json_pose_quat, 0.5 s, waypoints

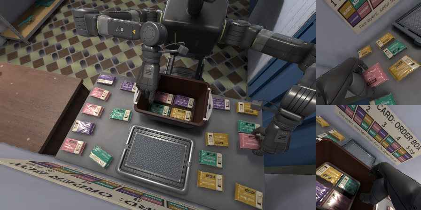R 515 -75 162, 0 0 -100, 100 1 0, 39, tips 15 10 124, 15 84 125, 6 44 73, -10 40 64, -21 40 58. L 589 350 98, -13 -1 -99, -98 -11 13, 34, tips 15 -13 124, 16 -80 125, 7 -43 67, -10 -40 59, -21 -40 54. Base. Camera 782 39 666, -40 -15 -90, -27 96 -4
{"right": {"position": [0.515, -0.075, 0.162], "rotation": [0.000, 0.703, 0.711, 0.001], "gripper": 0.039, "thumb": [0.015, 0.010, 0.124], "index": [0.015, 0.084, 0.125], "middle": [0.006, 0.044, 0.073], "ring": [-0.010, 0.040, 0.064], "little": [-0.021, 0.040, 0.058]}, "left": {"position": [0.589, 0.350, 0.098], "rotation": [0.048, 0.744, -0.664, -0.045], "gripper": 0.034, "thumb": [0.015, -0.013, 0.124], "index": [0.016, -0.080, 0.125], "middle": [0.007, -0.043, 0.067], "ring": [-0.010, -0.040, 0.059], "little": [-0.021, -0.040, 0.054]}, "base": [0.000, 0.000, 0.000]}

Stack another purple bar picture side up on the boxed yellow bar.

{"right": {"position": [0.479, -0.200, 0.173], "rotation": [-0.001, 0.696, 0.718, 0.000], "gripper": 0.038, "index": [0.015, 0.083, 0.125], "middle": [0.006, 0.044, 0.074], "ring": [-0.010, 0.041, 0.065], "little": [-0.021, 0.040, 0.059]}, "left": {"position": [0.546, 0.255, 0.157], "rotation": [0.070, 0.725, -0.681, -0.068], "gripper": 0.019, "thumb": [0.017, -0.040, 0.119], "index": [0.018, -0.053, 0.119], "middle": [0.007, -0.044, 0.063], "ring": [-0.010, -0.042, 0.057], "little": [-0.021, -0.042, 0.051]}}
